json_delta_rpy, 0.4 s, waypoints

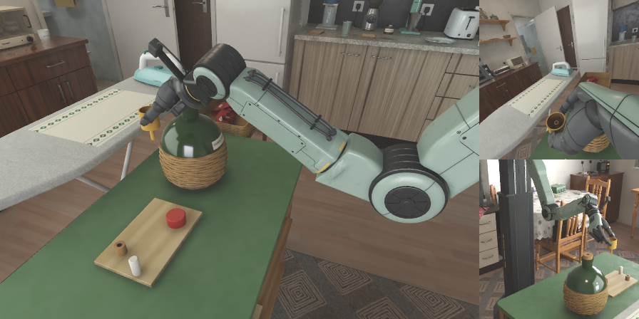R 790 -75 300, 71 21 -67, 28 -96 0, 22, tips 19 28 148, 20 84 150, 8 54 75, -14 52 68. Camera 380 417 588, 30 -77 -56, -93 -36 1

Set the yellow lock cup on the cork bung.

{"arm": {"position": {"x": -3.0, "y": -146.0, "z": 72.5}, "rotation": {"roll": -0.5, "pitch": -0.1, "yaw": -9.5}, "grip": 0.06, "thumb": {"thumb_x": 2.4, "thumb_y": 19.5, "thumb_z": -4.8}, "index": {"index_x": 2.8, "index_y": -19.9, "index_z": -5.0}, "middle": {"middle_x": 0.0, "middle_y": 0.0, "middle_z": -0.1}, "ring": {"ring_x": 0.0, "ring_y": 0.1, "ring_z": 0.0}}}
